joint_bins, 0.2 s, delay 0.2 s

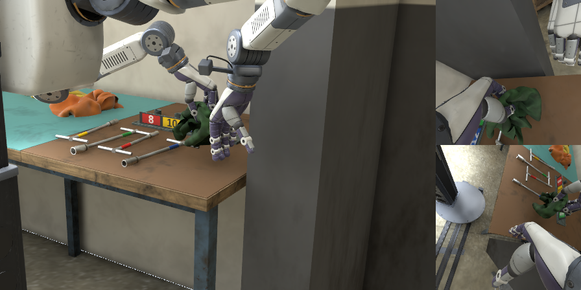R joints -14 102 -16 139 78 -47 -18, 286 -328 102, -13 -37 -92, 35 85 -39, 96, tips 15 -12 123, 21 106 124, 4 106 125, -13 107 122, -28 104 102. L joints 44 4 -63 103 30 -81 23, 448 -147 116, 0 0 -100, -62 79 0, 3, tips 18 -41 123, 21 -60 126, 4 -60 125, -13 -54 122, -28 -55 109. Torso joints 723. Camera -650 -816 439, 83 47 -29, 50 -87 3

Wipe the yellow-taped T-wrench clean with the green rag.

129 129 127 128 129 129 127 255 128 128 128 128 128 128 128 128 128 128 128 128 128 128 128 131 149 141 131 160 133 96 0 128 128 128 128 128 128 128 128 128 128 128 128 128 128 128 128
